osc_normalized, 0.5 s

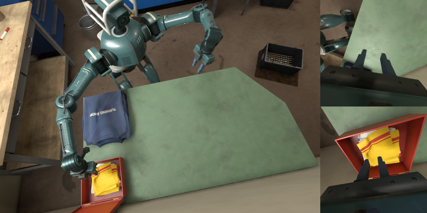R 547 -603 925, 18 -11 -98, 49 87 -1, 24. L 483 198 1064, -5 -27 -96, 99 -17 -1, 40. Base. Camera 824 -266 1843, -34 18 -92, 63 77 -8

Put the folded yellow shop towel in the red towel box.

[-0.017, 0.098, -0.118, 0.013, 0.018, -0.080, 0.68, 0.000, 0.000, 0.000, 0.000, 0.000, 0.000, 0.27, 0.000, 0.000, 0.000]
